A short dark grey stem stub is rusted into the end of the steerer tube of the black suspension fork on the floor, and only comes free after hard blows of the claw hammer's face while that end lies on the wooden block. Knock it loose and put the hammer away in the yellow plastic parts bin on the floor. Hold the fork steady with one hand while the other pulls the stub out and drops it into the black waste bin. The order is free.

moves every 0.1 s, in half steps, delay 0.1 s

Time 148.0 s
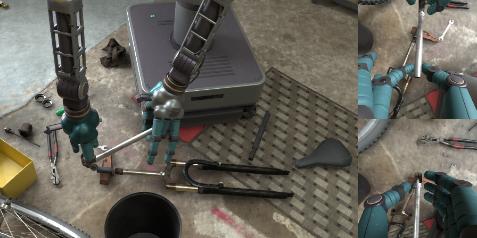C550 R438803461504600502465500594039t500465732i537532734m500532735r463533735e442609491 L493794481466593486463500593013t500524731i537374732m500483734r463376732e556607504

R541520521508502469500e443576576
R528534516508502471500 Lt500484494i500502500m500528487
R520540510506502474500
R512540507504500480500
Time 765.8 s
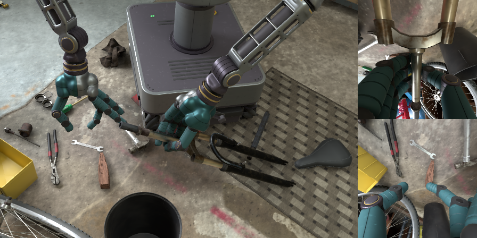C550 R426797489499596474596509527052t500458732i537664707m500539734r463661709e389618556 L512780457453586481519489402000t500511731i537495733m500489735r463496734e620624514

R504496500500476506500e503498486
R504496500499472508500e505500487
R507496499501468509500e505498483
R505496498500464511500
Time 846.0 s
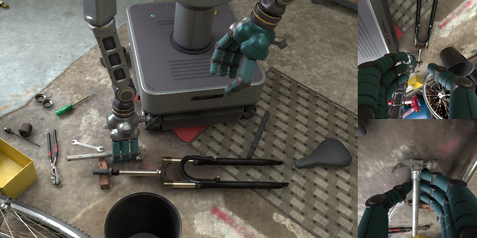C550 R464843489494599487530490405023t500470731i537522735m500522735r463519734e453648514 L557723485471596494515498401059t500545732i537459734m500458735r463459734e664571520

R503504493497500503500i500495500m500495500r500495500
Ri500495500r500495500
R500504496496500500500i500495500m500494500r500495500
Ri500495500m500495500r500495500
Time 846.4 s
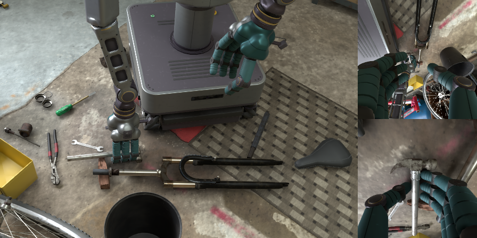C550 R464843489492599488530491405024t500468732i537521735m500520735r463519735e455647513 L557723484471596494515498401059t500545732i537459734m500458735r463459734e664571520

Ri500495500m500495500r500495500
Ri500495500m500494500r500495500
Ri500499500m500499500r500495500
Ri500498499m500498499r500499499
Rt500508498i500495498m500496498r500497498
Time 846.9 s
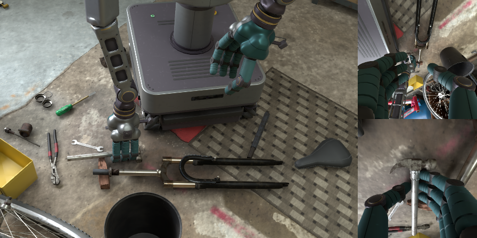C550 R464843488492599488530490405019t500468732i537516735m500515735r463513735e455647513 L557723485471596494515498401059t500545732i537459734m500458735r463459734e664571520

Rt500515495i500492497m500492497r500494497
Rt500520493i500489496m500490496r500491496
Rm500490496
R500504496t500518494
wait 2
R502500496
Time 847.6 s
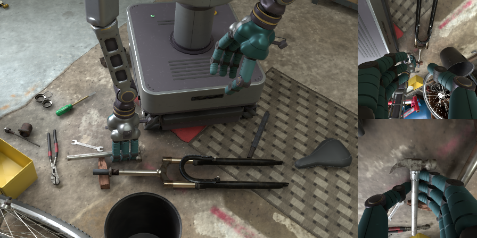C550 R464843489493599488530491405016t500469731i537515735m500514734r463512734e455648513 L557723485471596494515498401059t500545732i537459734m500458735r463459734e664571520

R502498496
R502494496
R500492496
R499490497
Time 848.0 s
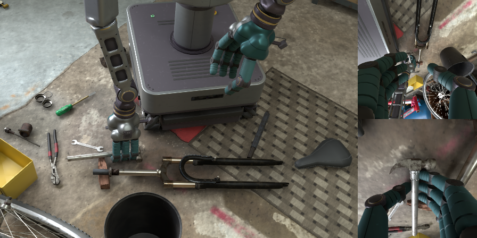C550 R464843488493599487530490405016t500469731i537514734m500514734r463513734e454648514 L557723485471596494515498401059t500545732i537459734m500458735r463459734e664571520

hold
R500490500
hold
hold
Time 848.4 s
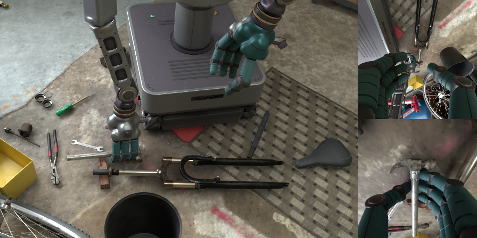C550 R464842488492599486530489405016t500469731i537515735m500514734r463513734e453647514 L557723485471596494515498401059t500545732i537459734m500458735r463459734e664571520

hold
R500490500
R499486497
R496486494499496502500
R495488491498492504500
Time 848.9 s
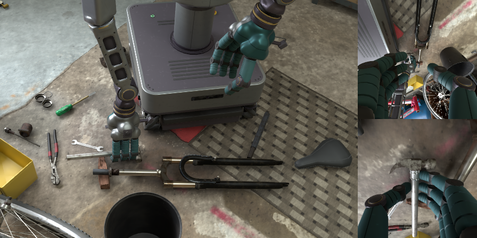C550 R464841488492599486530489405016t500469731i537515735m500514734r463513734e452647514 L557723485471596494515498401059t500545732i537459734m500458735r463459734e664571520

R495488491498488506500
R492488493498488506500
R492490493498488506500
R492492493498490506500
